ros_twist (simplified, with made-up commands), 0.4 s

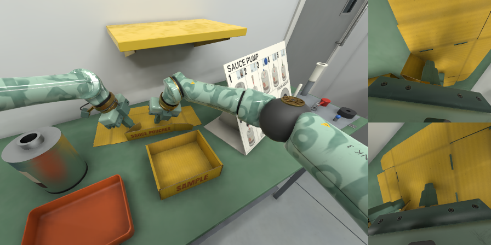R 665 72 17, 29 42 -86, 24 -90 -36, 0. L 614 157 33, 15 -37 -92, 97 -14 21, 0. Base. Camera 196 -6 412, 75 -5 -66, -7 -100 0

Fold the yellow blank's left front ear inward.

right_twist: {linear: {x: 0.000, y: 0.000, z: 0.000}, angular: {x: 0.00, y: 0.00, z: 0.00}}
right_gripper: {position: 0.000}
left_twist: {linear: {x: 0.159, y: 0.048, z: 0.037}, angular: {x: 0.20, y: -0.04, z: 0.39}}
left_gripper: {position: 0.000}
cmd_vel: {linear: {x: 0.000, y: 0.000}, angular: {z: 0.000}}
